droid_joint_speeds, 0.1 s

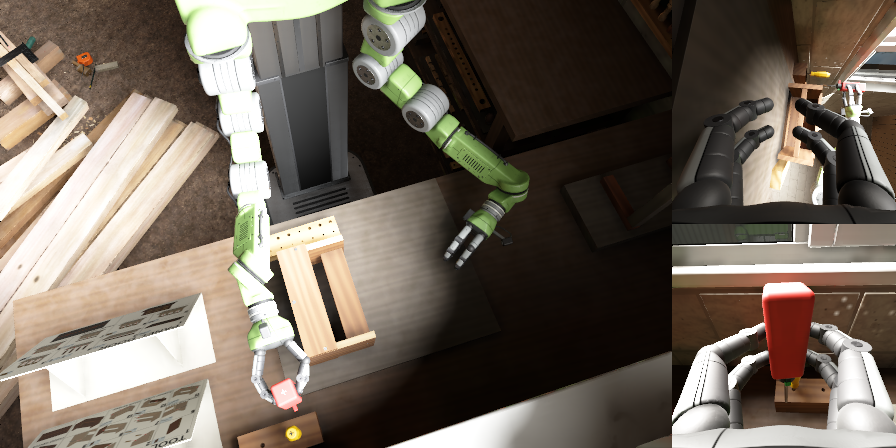R joints 10 4 54 64 29 -49 88, 775 -267 1121, 99 2 -16, 3 -100 1, 35, tips 19 -22 145, 18 28 147, -18 28 147, -18 -22 144. L joints 33 -12 70 23 111 -108 116, 567 218 899, 51 -83 -24, 12 -21 97, 23, tips 19 19 147, 18 -20 146, -18 -19 146, -18 19 147. Torso joints 678. Base. Camera 898 -183 2208, -37 10 -92, 31 95 -2

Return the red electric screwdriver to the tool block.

[0.11, 0.57, -0.48, -0.57, -0.63, 0.59, 0.26, 0.84, 0.000, 0.000, 0.000, 0.000, 0.000, 0.000, 0.000, 0.000, 0.000, 0.000, 0.000, 0.000, 0.00, -0.01, 0.01, 0.01, 0.00, 0.00, 0.00, 0.82, 0.000, 0.000, 0.000, 0.000, 0.000, 0.000, 0.000, 0.000, 0.000, 0.000, 0.000, 0.000, 0.000, 0.000, 0.000, 0.00]
